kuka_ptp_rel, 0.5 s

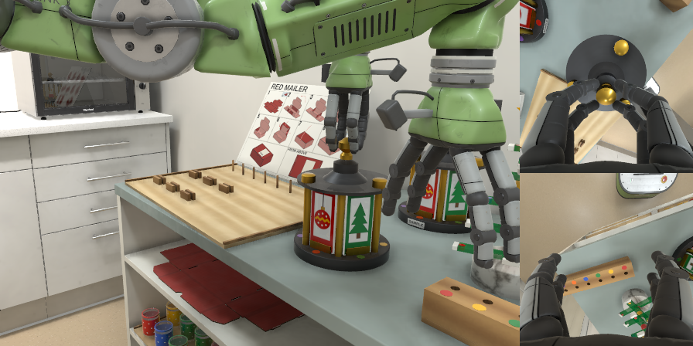R joints 18 -17 86 38 129 135 21, 484 -332 175, 0 0 -100, 0 100 0, 126, tips 18 -74 147, 18 74 147, -18 74 147, -18 -74 147. L joints -24 13 78 10 44 -125 114, 549 -12 205, 0 0 -100, -69 -72 0, 20, tips 19 18 146, 18 -18 147, -18 -18 146, -18 18 147. Torso joints 818. Base. Camera 135 -702 353, 33 91 -25, 94 -34 1

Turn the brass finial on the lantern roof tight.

L: PTP_REL {A1 0.10, A2 0.54, A3 2.63, A4 -5.05, A5 -1.79, A6 3.05, A7 21.80}
L: GRIP(20.2)
